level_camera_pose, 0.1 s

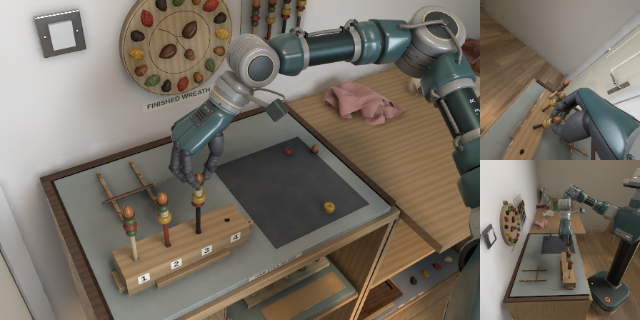R -42 569 585, 0 100 0, -85 0 -52, 10, tips 15 34 124, 25 58 126, 6 60 125, -10 43 55, -22 42 51. Base. Camera 785, 3 67 74, 100 -5 0
R489642396500600500415500448010t500500500i500500500m500500500r500500500l500500500 B500500500

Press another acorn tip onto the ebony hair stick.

R489643396500600499415500448000t501511497i499494498m500495498
